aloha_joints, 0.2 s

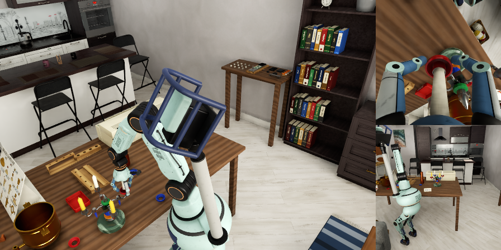R joints 50 7 133 16 34 -101, 209 -257 178, 3 0 -100, 79 62 3, 57, tips 0 -35 147, 32 19 146, -31 19 147. Torso joints 236. Base. Camera 252 904 1230, -30 -80 -52, -92 38 -6
[0.871, 0.123, 2.316, 0.277, 0.591, -1.757, 0.40, 0.000, -0.035, 0.147, 0.032, 0.019, 0.146, -0.031, 0.019, 0.147, 0.236, 0.000, 0.000, 0.000]

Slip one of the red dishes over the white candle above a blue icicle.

[0.871, 0.123, 2.316, 0.277, 0.591, -1.757, 0.43, 0.000, -0.038, 0.147, 0.033, 0.019, 0.146, -0.033, 0.019, 0.147, 0.236, 0.000, 0.000, 0.000]
